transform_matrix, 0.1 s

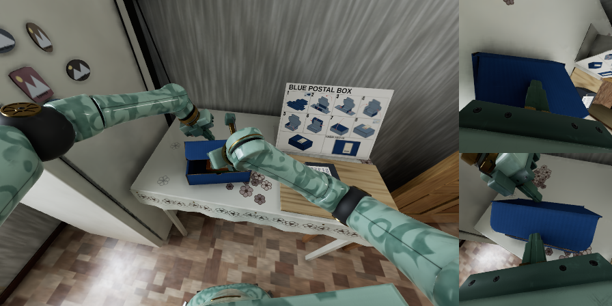R 499 -12 936, 60 26 -76, 39 -92 -1, 0. L 624 18 897, 10 -45 -89, -10 -89 44, 0. Base. Head -6 49. Camera 158 -7 1335, 66 -6 -75, -10 -100 0
right matrix: 0.699 0.390 0.600 0.499 0.291 -0.921 0.259 -0.012 0.654 -0.006 -0.757 0.936; gripper: 0.000
left matrix: 0.989 -0.104 0.101 0.624 -0.048 -0.890 -0.453 0.018 0.137 0.444 -0.886 0.897; gripper: 0.000
base: 0.000 0.000 0.000
head: -0.098 0.851

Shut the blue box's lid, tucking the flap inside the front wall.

right matrix: 0.631 0.382 0.675 0.502 0.255 -0.924 0.284 -0.011 0.732 -0.007 -0.681 0.905
left matrix: 0.990 -0.105 0.099 0.618 -0.049 -0.891 -0.452 0.021 0.135 0.442 -0.887 0.893
